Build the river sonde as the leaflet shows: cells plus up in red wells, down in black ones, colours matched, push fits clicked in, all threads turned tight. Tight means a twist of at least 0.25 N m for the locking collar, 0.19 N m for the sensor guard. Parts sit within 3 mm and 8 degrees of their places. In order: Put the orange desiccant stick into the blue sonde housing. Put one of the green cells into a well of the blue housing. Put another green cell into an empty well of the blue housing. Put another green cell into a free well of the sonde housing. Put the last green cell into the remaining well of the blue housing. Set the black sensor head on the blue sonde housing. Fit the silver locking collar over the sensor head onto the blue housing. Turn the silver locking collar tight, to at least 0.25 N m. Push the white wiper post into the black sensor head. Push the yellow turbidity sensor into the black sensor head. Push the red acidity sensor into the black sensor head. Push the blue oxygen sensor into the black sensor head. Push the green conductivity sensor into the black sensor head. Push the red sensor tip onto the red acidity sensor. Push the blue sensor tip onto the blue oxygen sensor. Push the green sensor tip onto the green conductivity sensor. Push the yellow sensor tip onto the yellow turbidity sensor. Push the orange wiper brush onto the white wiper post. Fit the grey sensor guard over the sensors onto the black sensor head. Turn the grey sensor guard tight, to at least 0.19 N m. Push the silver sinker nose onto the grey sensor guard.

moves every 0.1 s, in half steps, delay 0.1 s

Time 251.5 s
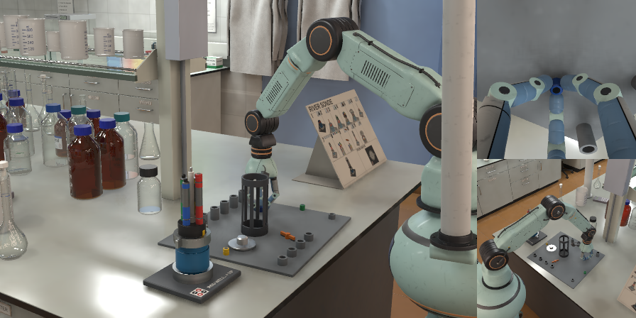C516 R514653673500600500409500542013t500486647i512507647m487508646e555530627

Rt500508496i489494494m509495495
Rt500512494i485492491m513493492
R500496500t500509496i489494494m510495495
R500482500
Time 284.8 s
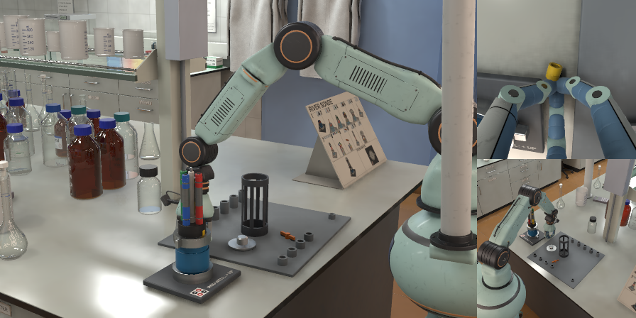C516 R470655596493599488586512549000t500494646i505503647m494503647e532530589

hold
hold
R495500503
R490500506
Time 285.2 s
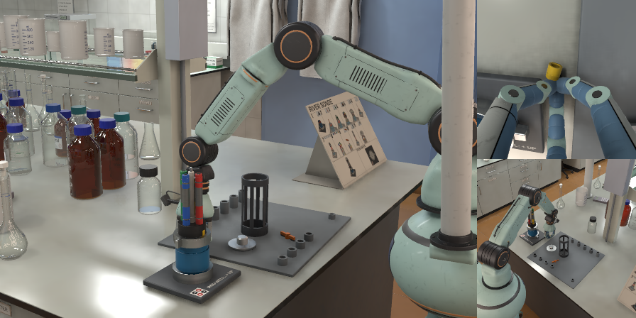C516 R470655596493599488586512549000t500494646i505503647m494503647e532530589

R488500505
R488500505
R488500505
R486500505
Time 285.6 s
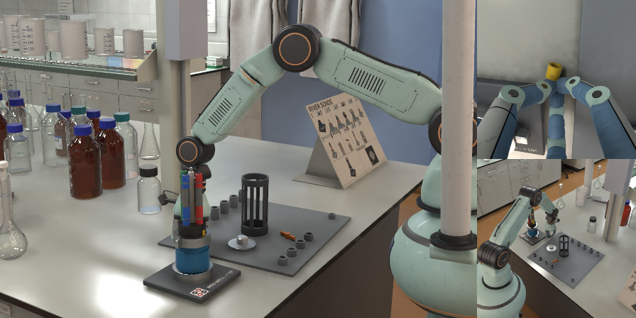C516 R468655597493599488586512549000t500494646i505503647m494503647e531532590

R487500503
R485500500
R487502501
R487500501
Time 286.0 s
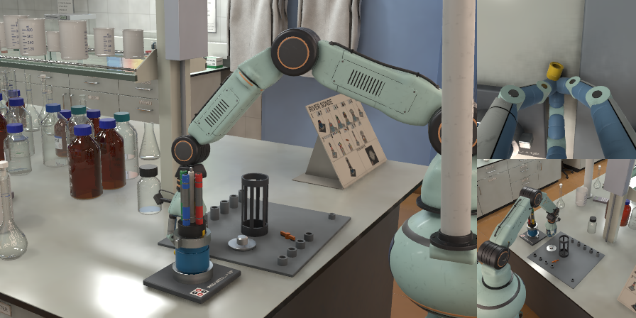C516 R465655598493599488586512549000t500494646i505503647m494503647e530534590

R487500501
R485500500
R487500501
R489500501
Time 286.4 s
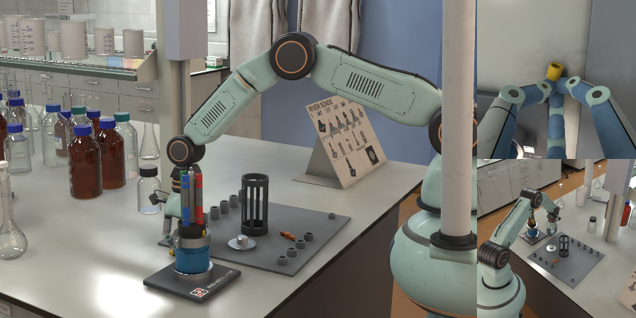C516 R462655598493599488586512549000t500494646i505503647m494503647e529536589

R494500500
hold
R501488498
R502478499502500501500
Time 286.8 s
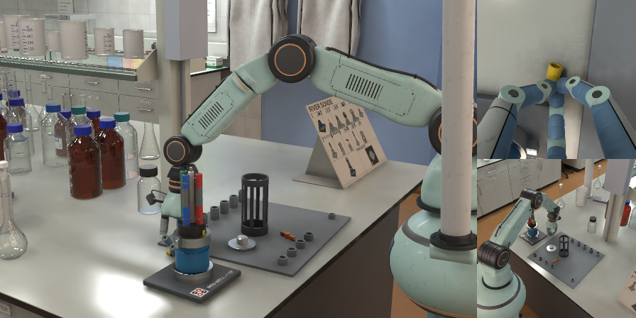C516 R461655598493599488586512549000t500494646i505503647m494503647e529537589

R498476499505500497500t500506495i490494492m510494492
R492480500510500494500t500493499i504502498m497502498
R485480500512500493500t500485500i513508500m487507500
R485480502512500493500t500485501i513509501m486508501
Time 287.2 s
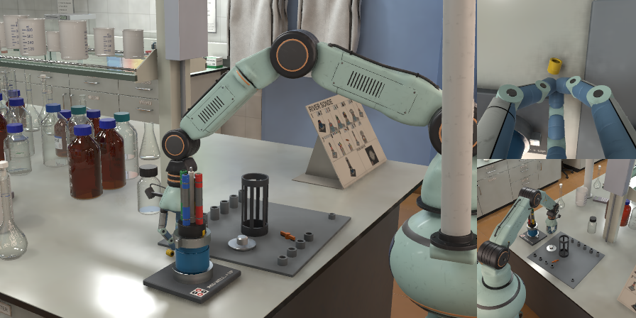C516 R460650598495600492587508549000t500492646i506503646m494503646e529534588

R489482503510500494500
R491486502510500494500i505503501
R494492500m498501500
hold
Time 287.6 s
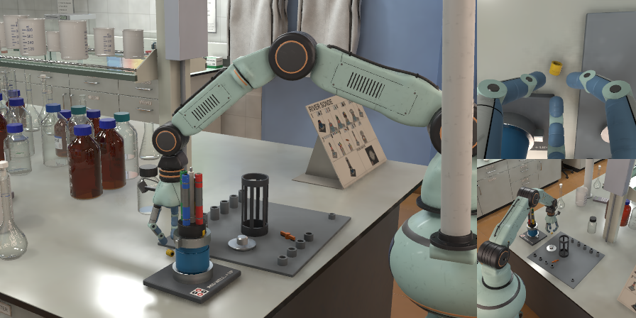C516 R458647599499600500587501550029t500477647i519511647m480511647e528535585

Ri501500500
hold
hold
R501500498500460500500
R501500498498418499500
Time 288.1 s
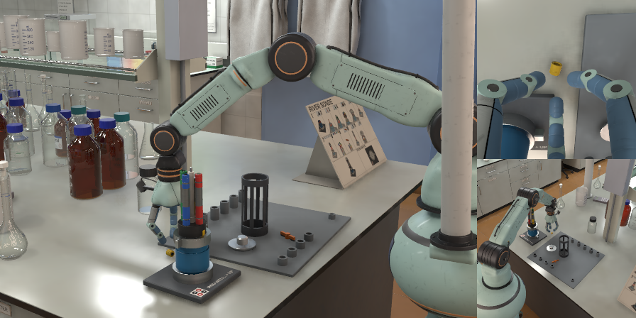C516 R457646598500600500587500550030t500477647i520511647m480511647e528536585

R500500500498404499500
R499500502500402500500
R500500500500402500500
R500500500498402499500
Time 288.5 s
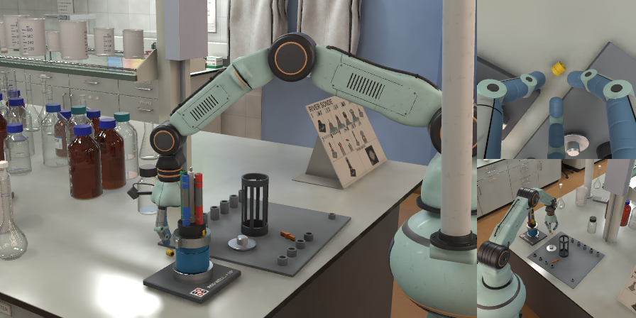C516 R457646598500600500537500593030t500477647i520511647m480511647e528536585

R500500500498400499500
R500500500500404500500
R500500500500402500500
R500502500498410499500
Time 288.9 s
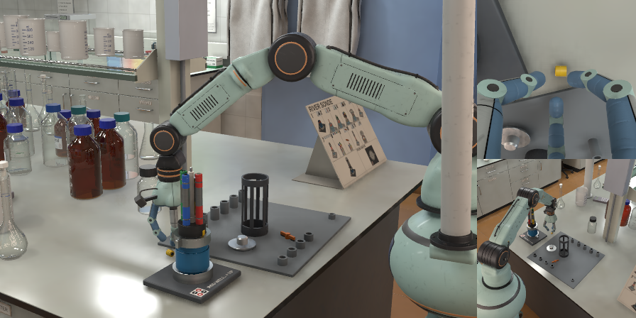C516 R457646598500600500466500594030t500477647i520511647m480511647e528536585

R498508501498442499500
R495516503500480500500
R495518503
R496516501
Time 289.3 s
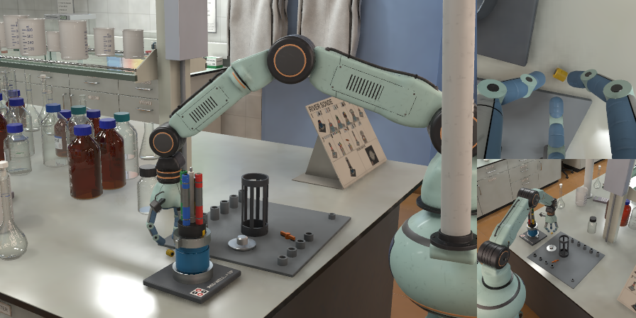C516 R457648599500600500429500570030t500477647i520511647m480511647e527537585

R498518501
R500522500
R500522500
R498520499
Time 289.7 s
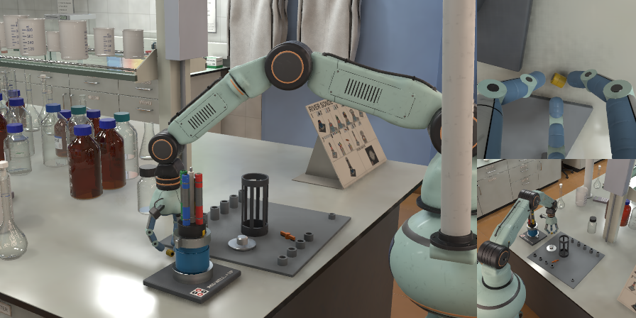C516 R456652599500600500429500570030t500477647i520511647m480511647e526541585

R500518500
R500512500
R500506500
hold
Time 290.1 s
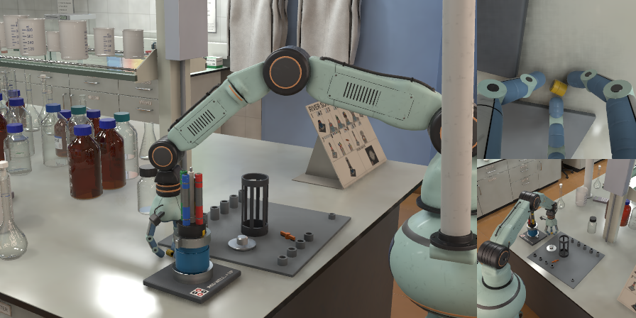C516 R456656599500600500429500570030t500477647i520511647m480511647e525543585

hold
R500502500t500505500i496498500m504498500
hold
Rt500505500i496498500m504498500
Rt500505500i496498500m504498500
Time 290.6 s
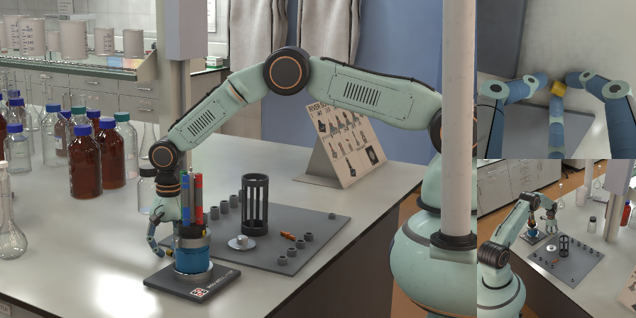C516 R456656599500600500429500570024t500480647i517510646m482510647e525543585

Rt500505500i496498500m504498500
Rt500505500i496498500m504498500
Rt500505500i498499500m502499500
Rt500501499
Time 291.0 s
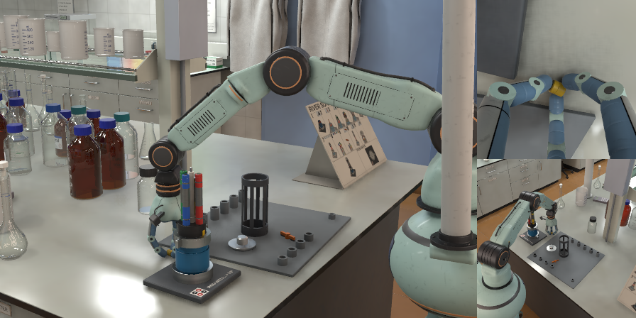C516 R456656599500600500429500570015t500486647i514508647m486508647e525543585

Rt500503498i494497497m506497497
Rt500506497i491495495m510494495
Rt500506497m509495495
hold
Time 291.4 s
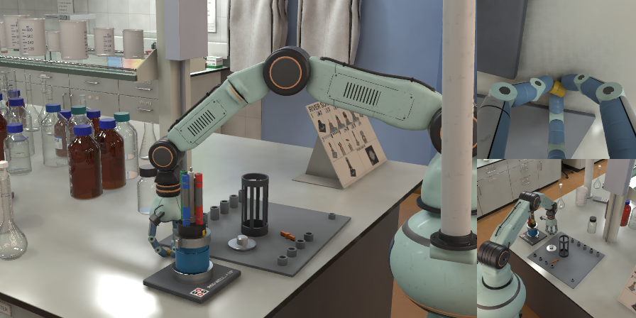C516 R456656599500600500429500570013t500487646i513507646m486508646e525543585

hold
R500496500
R500492500
R500488500
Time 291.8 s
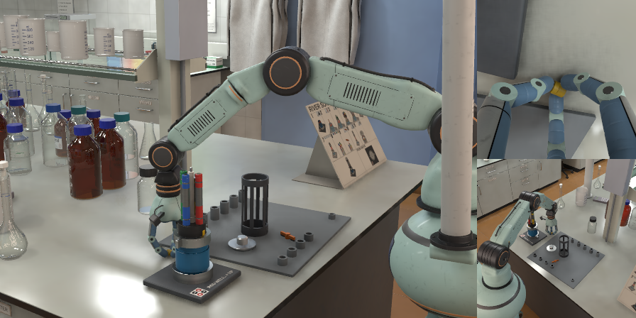C516 R456656599500600500429500570012t500488646i513507646m487507646e525543585

R500486500
R500484500
R500486500
R500492500
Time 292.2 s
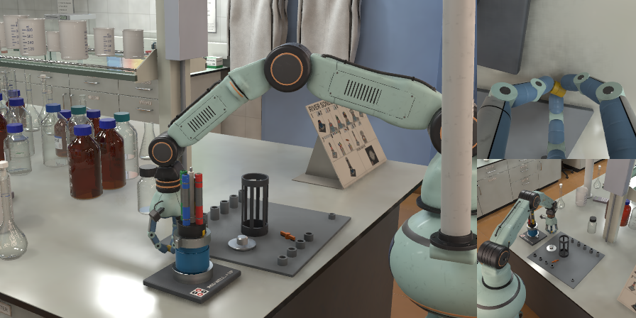C516 R456653599500600500429500570012t500488646i513507646m487507646e526541585

hold
hold
R498498499498504501500
R496498499493510504500
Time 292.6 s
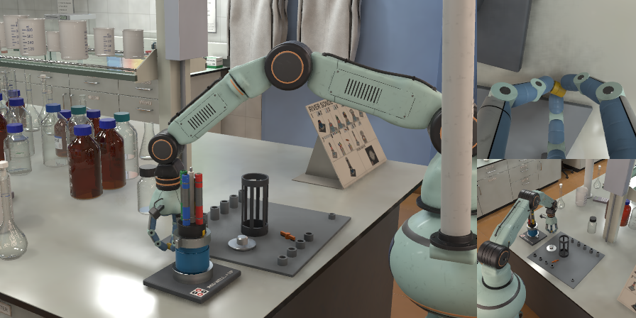C516 R456652599500600500429500571012t500488646i513507646m487507646e526540585

R495500497488516505500
R495500497486520507500i491497496
R493500496484522506500
R492498498482522506500
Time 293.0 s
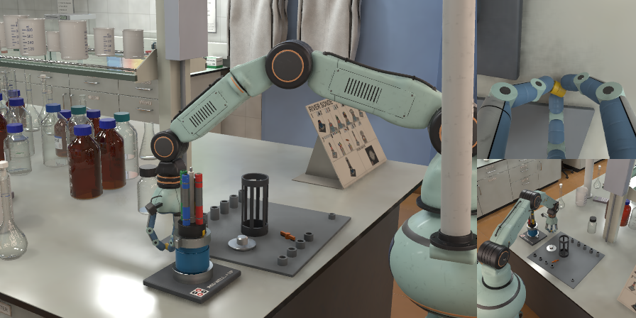C516 R455651598495600491439504579012t500488646i513507646m487507646e527540587

R490500497480524505500
R491500496480524505500
R493500496482522506500
R493500496481522503500m509497496
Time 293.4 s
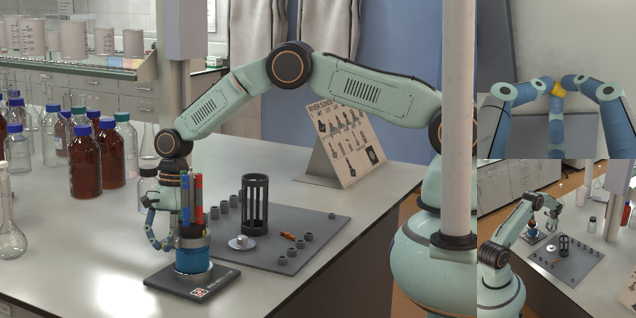C516 R453651597489597479453514587012t500488646i513507646m487507646e528541591

R493498496481522503500
R492500498481522503500
R493500496479522501500
R491500496479522501500
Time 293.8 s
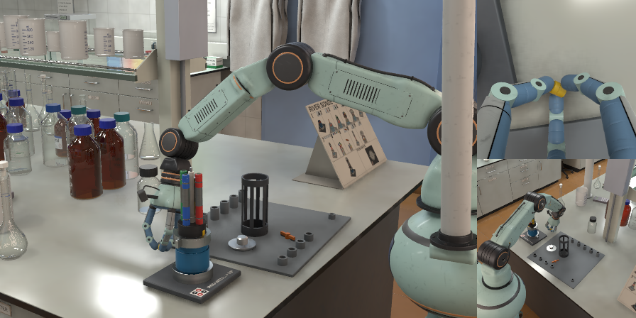C516 R451651596483593467468526591012t500488646i513507646m487508646e528542594

R493500496479520501500
R493500496477520500500
R491500496478520498500
R491500496478520498500
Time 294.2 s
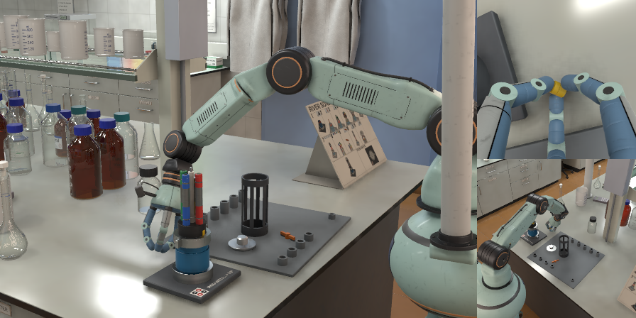C516 R449651594478587456482541589012t500488646i513507646m487508646e529545597

R493500496478520498500
R493502496478520498500
R493502496476518496500
R492500498476516496500
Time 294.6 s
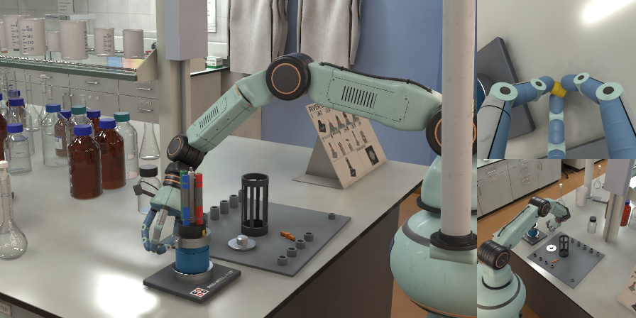C516 R447651593472579446496555583012t500488646i513507646m487508646e529549601

R492500498476518496500
R491500496476518496500
R491500494476516496500
R493502496477516494500
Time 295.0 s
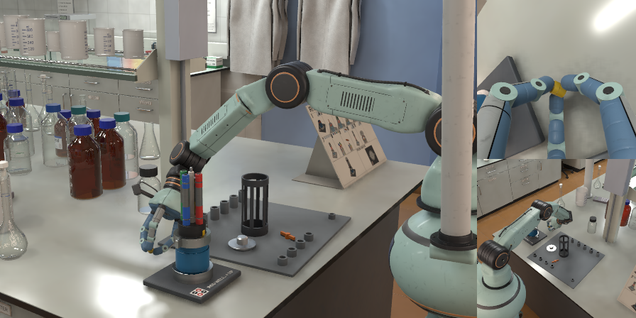C516 R445650592467570437508569572012t500488646i513507646m487508646e529554603

R492502498475516493500
R493502496475514493500
R491500496475514493500
R493502496477512492500
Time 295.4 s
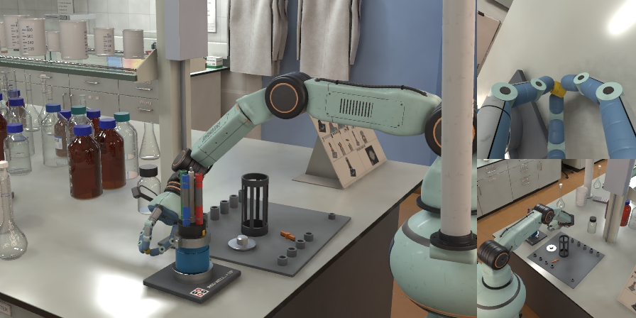C516 R443650591463560429520580557012t500488646i513507646m487508646e529560606

R497508497483508494500
R499512498490506497500
R498518499
R498518499
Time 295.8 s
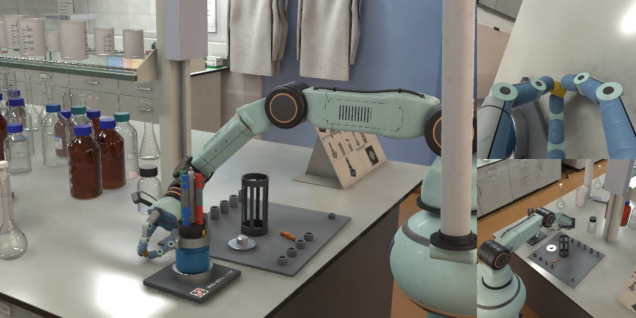C516 R442652590461553425526585547012t500488646i513507646m487508646e529566607

R500516500t500504498i491497496m510497495
R500512500
R500506500
hold
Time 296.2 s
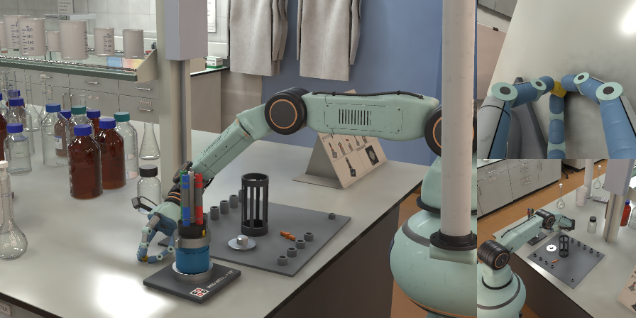C516 R442655590461553425526585546012t500488646i513507646m487508646e529570607

hold
R500502500
hold
R500502500
Rt500503499i493498497m507498497
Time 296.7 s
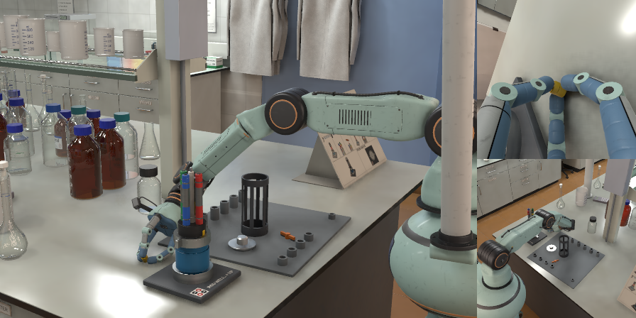C516 R442655590461553425526585547012t500488646i513507646m487508646e529570607

Rt500501500i498500499m502499499
Rt500499500i501501500m499501500
Rt500499500i501501500m499501500
Ri501501500
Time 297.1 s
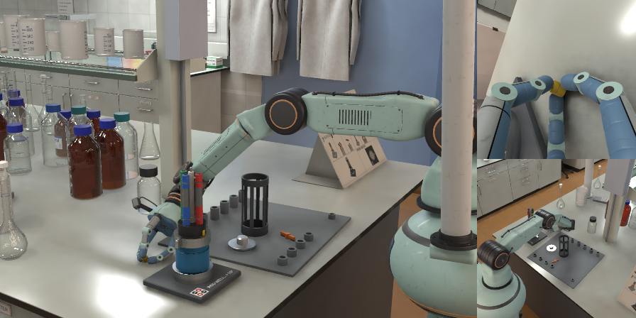C516 R442655590461553425526585547014t500487646i514507646m486508646e529570607

hold
Rt500494499i505504500m495504500
R500498500t500492499i506505500m494505500
R500496500t500493500i507506501m493505501
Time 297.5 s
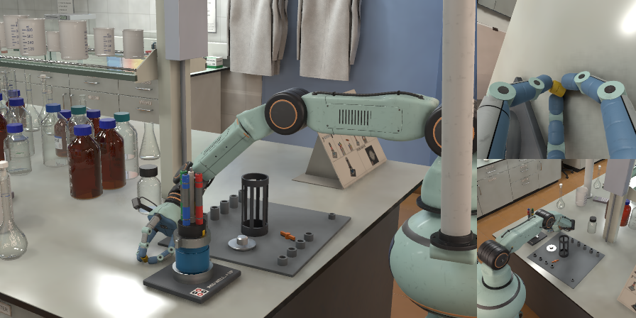C516 R442655590461553425526585547016t500485646i515507646m485508646e529570607

Ri506506502m494505502
Rt500499501i505505502
Ri504505501m496504501
Ri503505501
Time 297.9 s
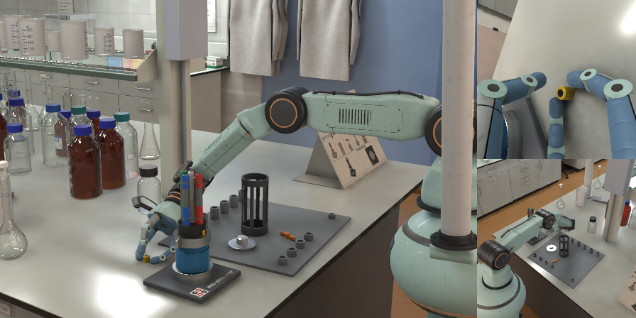C516 R442654590461553425526585547029t500478646i520510646m480511646e529569607

R504500507
R507498514i502505502
R509496519m499503501
R509494519m500502501
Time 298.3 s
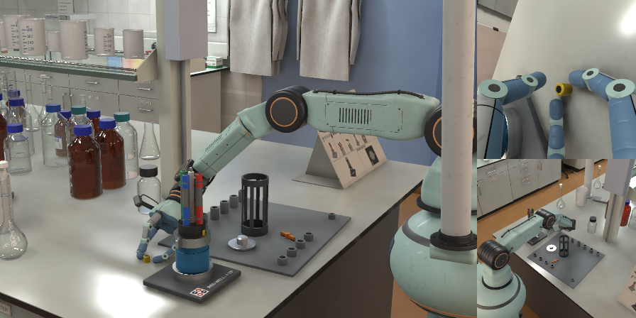C516 R443654592461553425526585547033t500478647i522512647m477513647e530569608

R508486517i500503501m502499501
R507478512i499500500m504497500
R504472507502500499500i497497499
R501470502507500496500i497496499m503498499
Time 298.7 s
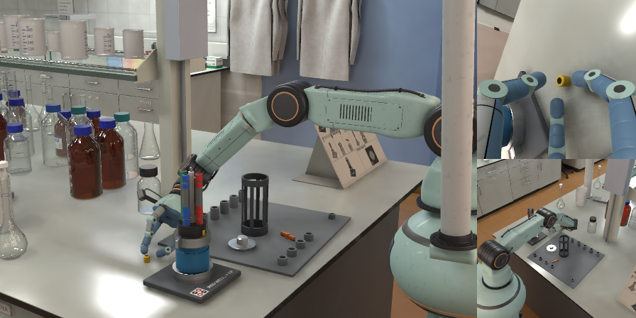C516 R445650595461553425526585547033t500478647i522515648m479513647e531566610

R500474500514498493500
R498480499517498490500
R498482499520500489500m500499500
R499482498521500489500
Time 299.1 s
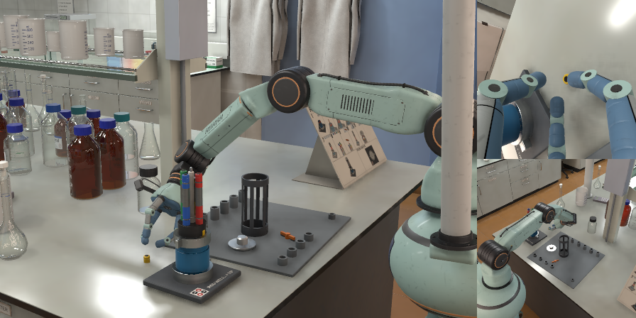C516 R445646595465563431530578555029t500478647i520512647m481512647e531557608

R499482498520500489500
R501484498520500489500
R499484498521500489500
R499482498521500489500
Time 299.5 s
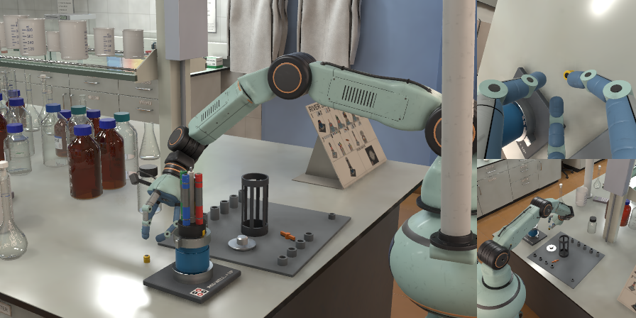C516 R445642595470575441536566566029t500478647i520511647m481511647e530549604

R499482498520500489500
R498484499520500489500
R500486500517500492500
R499490498512500495500
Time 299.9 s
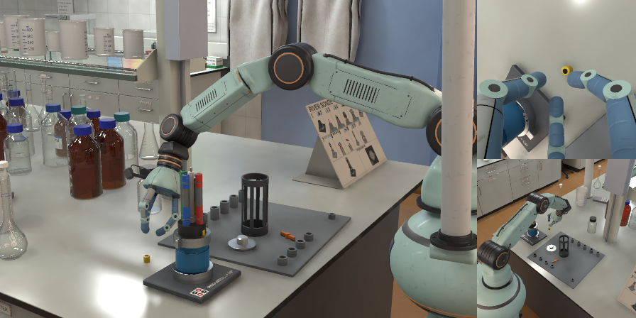C516 R445639595476585453541553575029t500478647i520511647m481511647e530543599

R500496500507500496500
R500498500
hold
hold
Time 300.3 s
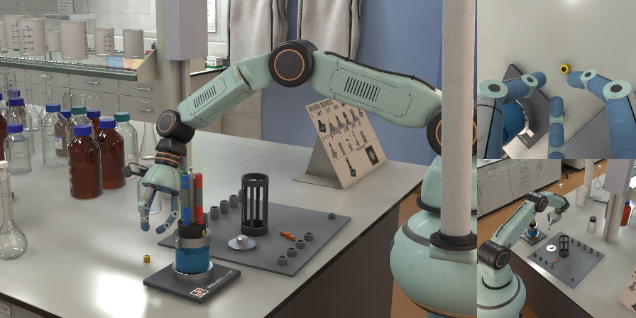C516 R445638595478587457542548577029t500478647i520511647m481511647e530541597

R500486500
R499472498502500499500
R499466496507500496500
R498468493515500491500t500501500i499499500m501499500
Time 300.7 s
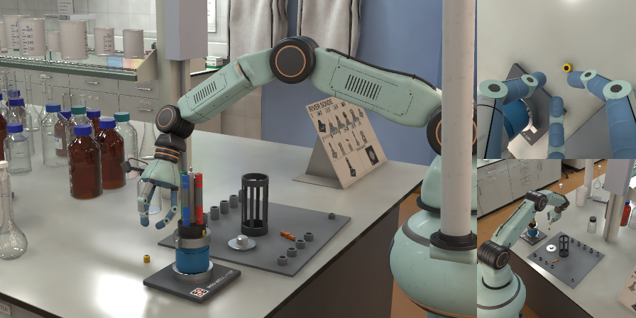C516 R445634595478588458542547577029t500478647i520511647m481511647e530539596

R494480490520502487500t500504499i494497498m506497498
R493496488525502484500t500501500i499499500m501500500
R493512488527502484500
R493522488531502485500m498501501
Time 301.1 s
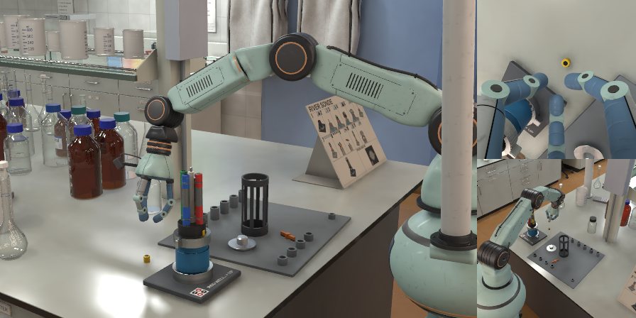C516 R444631593487595473547530583023t500480646i517510646m484510646e529536591

R493532488531502485500
R493542486529504485500
R495554488522504487500
R496558493517502492500
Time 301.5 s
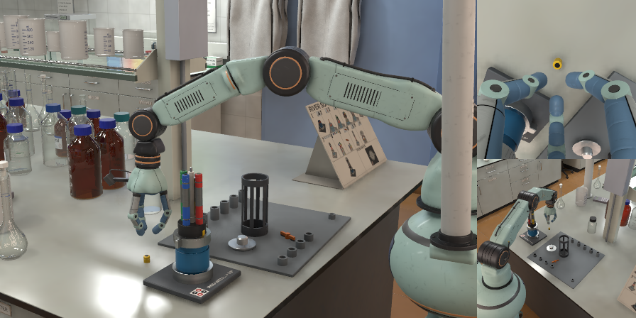C516 R443639591497600493551507586026t500479647i518510647m482510647e525543583

R499548498510500494500
R499532498
R501518498502500501500
hold
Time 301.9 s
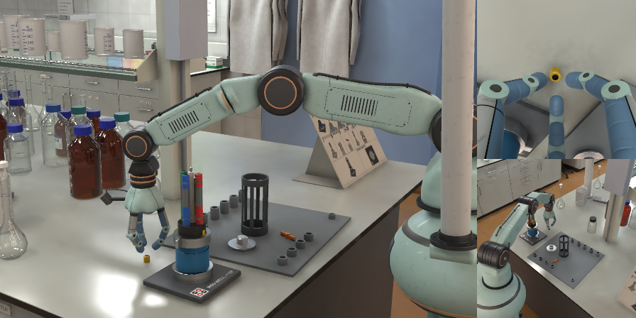C516 R443648591501600499551500586026t500479647i518510647m482510647e522553580

hold
R500500500
R500502500
R498514499
R499526498
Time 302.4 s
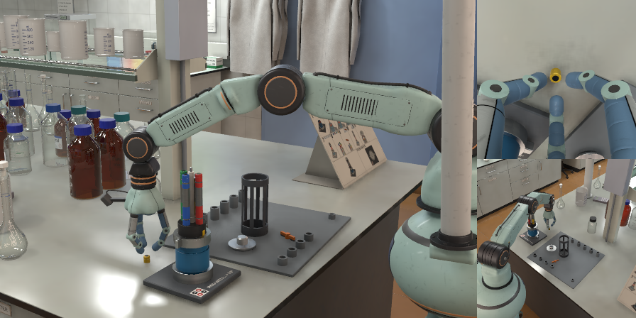C516 R443649591500600500551500586026t500479647i518510647m482510647e522553580

R499530498
R500522500
R502512501
R500504500
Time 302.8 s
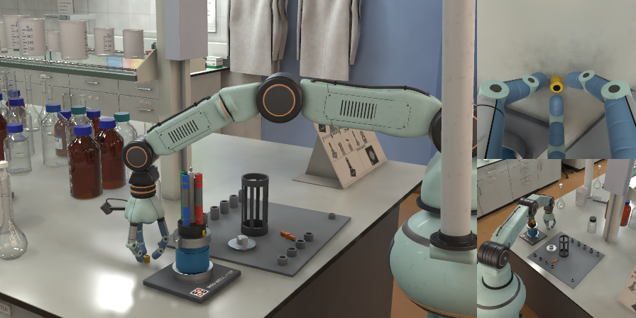C516 R442654590500600500551500586026t500479647i518510647m482510647e521557580

hold
Rt500505500i495497500m505497500
hold
Rt500505500i495497500m505497500
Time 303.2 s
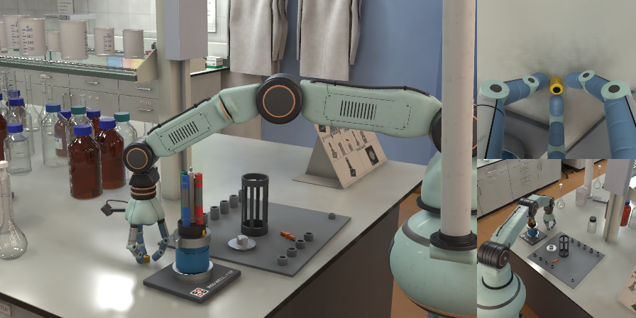C516 R442655590500600500551500586024t500480647i517510647m483510647e521558580

Rt500505500i495497500m505497500
Rt500505500i495497500m505497500
Rt500501500i498499499m502499499
Rt500505497i493496495m507496495
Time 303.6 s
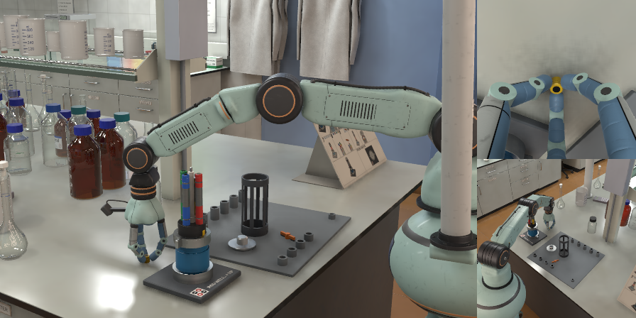C516 R442654590500600500551500586013t500486647i512507648m488507648e521558580

Rt500510494i487493491m513492491
R500498500t500513492i483491489m517490489
R500484500t500512493i484491490
R500466500t500512494i484491491
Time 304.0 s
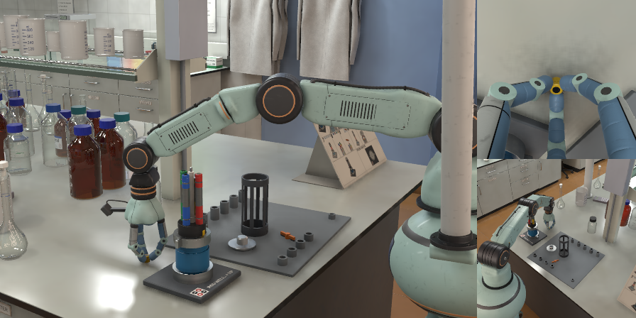C516 R442654590500600500551500586010t500487646i511506646m489506646e521557580

R500442500
R502424499
R503412497500502500500
R505408495500504500500
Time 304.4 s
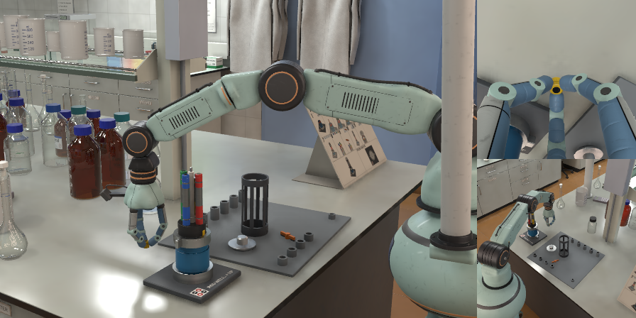C516 R443643590500600500551500586010t500487646i511506646m489506646e523549580

R510402494501506498500
R515404491501508498500
R518404488500510500500
R523404483498514499500
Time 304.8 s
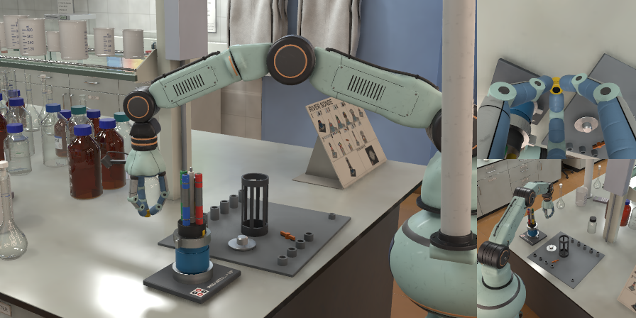C516 R445622589500600500555500584010t500487646i511506646m489506646e527535578

R530406479499518498500
R540412473501522498500
R548418467501526498500
R555426463501530498500
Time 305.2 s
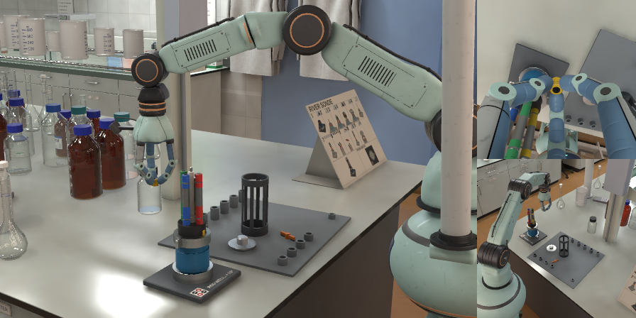C516 R451602584499600500566500575010t500487646i511506646m489506646e535519576

R560434460501534498500
R560446460500536500500
R558460461500534500500
R558472461499532498500
